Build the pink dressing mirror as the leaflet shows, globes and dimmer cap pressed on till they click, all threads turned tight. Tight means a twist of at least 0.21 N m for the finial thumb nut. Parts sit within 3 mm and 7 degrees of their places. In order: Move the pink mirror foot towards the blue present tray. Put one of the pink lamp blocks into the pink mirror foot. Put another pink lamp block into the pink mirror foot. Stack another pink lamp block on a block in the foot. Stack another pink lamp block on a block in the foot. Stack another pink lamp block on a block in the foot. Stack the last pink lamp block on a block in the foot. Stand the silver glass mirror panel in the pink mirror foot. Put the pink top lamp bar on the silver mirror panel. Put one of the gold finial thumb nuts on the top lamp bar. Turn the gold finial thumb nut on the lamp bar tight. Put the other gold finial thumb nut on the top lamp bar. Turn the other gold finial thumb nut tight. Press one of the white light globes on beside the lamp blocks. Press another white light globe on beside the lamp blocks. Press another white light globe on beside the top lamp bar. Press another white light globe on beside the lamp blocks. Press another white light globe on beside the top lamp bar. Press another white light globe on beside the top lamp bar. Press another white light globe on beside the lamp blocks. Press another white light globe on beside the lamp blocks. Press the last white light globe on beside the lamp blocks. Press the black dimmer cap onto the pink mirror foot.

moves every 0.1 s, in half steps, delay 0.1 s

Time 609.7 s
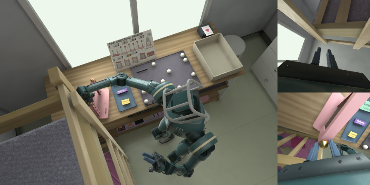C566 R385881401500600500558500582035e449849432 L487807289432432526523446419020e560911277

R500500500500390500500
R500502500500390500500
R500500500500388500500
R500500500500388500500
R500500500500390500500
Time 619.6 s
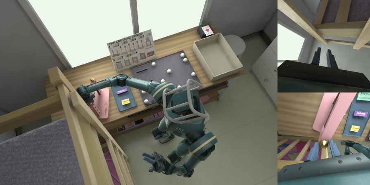C566 R385881401500600500573500568035e449849432 L487807289432432526523447419020e560911277

R500500500500390500500
R500500500500390500500
R500500500500390500500
R500500500500390500500
R500500500500390500500e501488504
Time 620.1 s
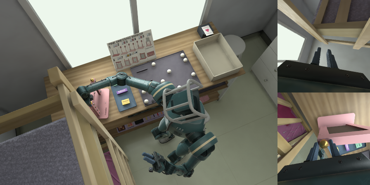C566 R385881401500600500478500598035e450847433 L487807289432432526523447419020e560911277

R500500500500406500465
R500498500500482500500
R500500500500564500500
R500500500500604500500
R500500500500612500500
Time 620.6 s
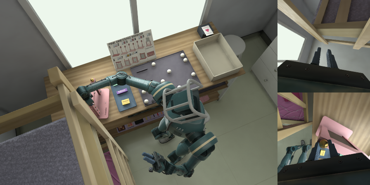C566 R385881401500600500445500583028e450846433 L487807289432432526523447419020e560911277

R500500500500612500500
R500500500500612500500
R500500500500614500500
R500500500500612500500e500502500
R500502500500612500500
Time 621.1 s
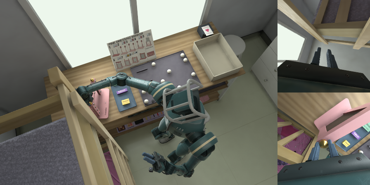C566 R385881401500600500544500590028e449848432 L487807289432432526523447419020e560911277

R500500500500614500500
R500500500500614500500
R500500500500612500500e500500500
R500500500500612500500
R500500502500614500500
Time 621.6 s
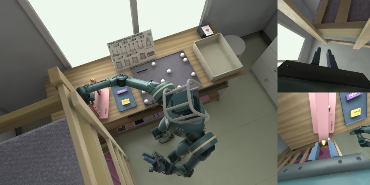C566 R385881400500600500600500508028e449849432 L487807289432432526523447419020e560911277

R500500500500614500500
R500500500500604500500
R500500500500568500500
R500500500500526500500
hold
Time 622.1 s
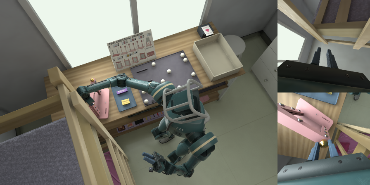C566 R385881401499600500569500427029e449851431 L487807289432432526523447419020e560911277

hold
R500500500500460500510
R500500500500418500507e501490506
R500500500500400500500
R500500500500400500500
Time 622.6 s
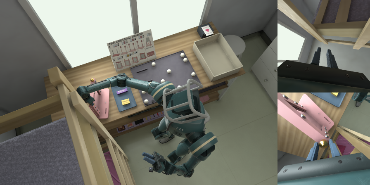C566 R385881401500600500586500449035e449850431 L487807289432432526523446419020e560911277

R500500500500400500500
R500500500500414500465
R500500500500488500500
R500500500500566500500
R500500500500604500500e500500500
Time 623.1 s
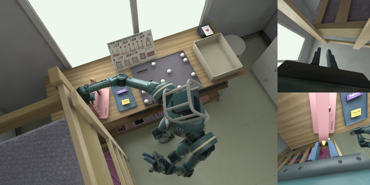C566 R385881401499600500599501514028e449849432 L487807289432432526523446419020e560911277

R500500502500604500500
R500500502500566500500
R500500500
R500500500500508500500
hold
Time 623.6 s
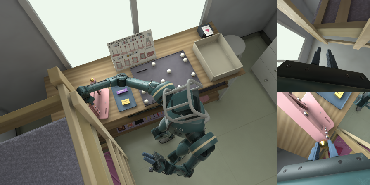C566 R385881401500600500587500451028e449850431 L487807289432432526523447419020e560911277

hold
R500500500500502500512
hold
hold
hold
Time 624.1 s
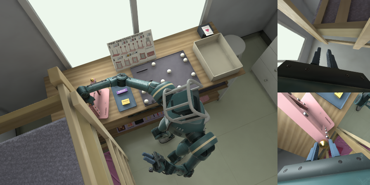C566 R385881401500600500586500450038e449850432 L487807289432432526523447419020e560911277

R500494500
R500468500
R506440501500494500514
R531436506507470503500e505474520
R556450512515442506500e524472555
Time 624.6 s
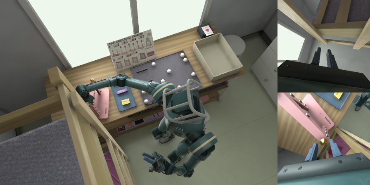C566 R385874401500600500587500451042e449847431 L487807289432432526523446419020e560911277

R569478516519422505500e534478570
R571506514523412503500e536486566
R562526509524406499500e534496554
R549534507526406496500
R537544507527406492500
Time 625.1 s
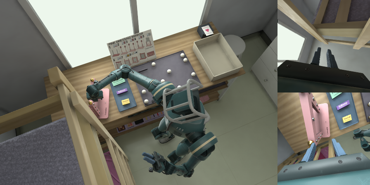C566 R402870404490598515598507520054e457843446 L487807289432432526523446419020e560911277

R529550506529408490500
R521556505529410488500
R517560506530410486500
R511562507532412485500
R505564505534412483500
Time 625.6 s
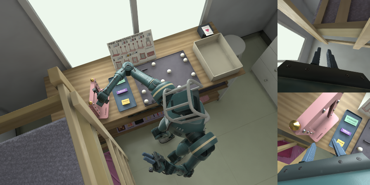C566 R409884406479594528547484587054e461845452 L487807289432432526523446419020e560911277

R501564504533412479500
R497566507535414479500
R495566509537416477500e500508500
R493566509539416476500e497506496
R491562509541418474500e497512496
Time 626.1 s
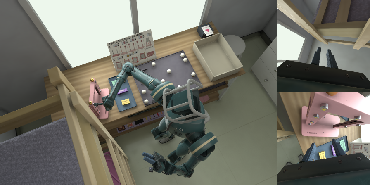C566 R409902408469587538466453581054e462848453 L487807289432432526523446419020e560911277

R492562511542418472500
R490560516542420472500
R490558518544422471500
R491554520546422469500
R491552521548424467500
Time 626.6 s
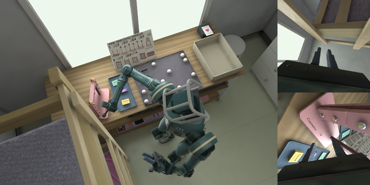C566 R407919411459580544414450511054e461852451 L487807289432432526523446419020e560911277

R492546525550426467500
R492542525550428467500
R495534523544438469500
R497526521535452477500
R498514512520472487500
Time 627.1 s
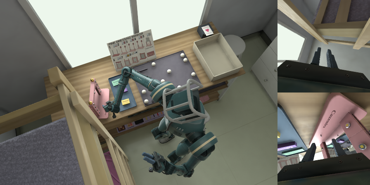C566 R404931418451572549422489438054e461855450 L487807289432432526523446419020e560911277

hold
hold
B500500499
B501500492
B503500479
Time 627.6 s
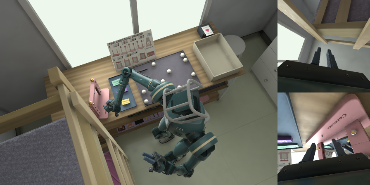C566 R404933420449571549430500428054e461855450 L487807289432432526523447419020e560911277

B504500464
B506500451
B507500441
B508500433
B508500429
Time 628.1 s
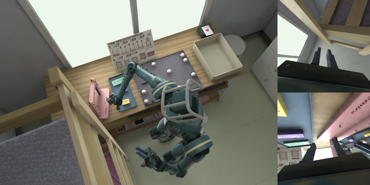C566 R412933441457571556420499439054e473855462 L476807300436432535511447416020e545911277

B509499429
B508499431
B508500437
B506500446
B505500458
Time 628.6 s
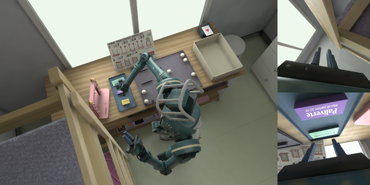C566 R432933472471571565408499460054e499855480 L460807320447432550490447416020e520911282

B503500471
B502500486
B501500492
B502501485
B503502470
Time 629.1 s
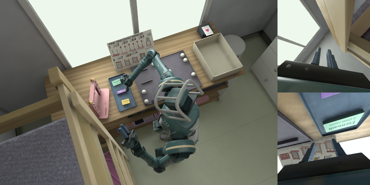C566 R445933486479571568404499471054e510855485 L454807332453431556480447418020e511911286

B505503455
B506503443
B507503435
B507503430
B508504428
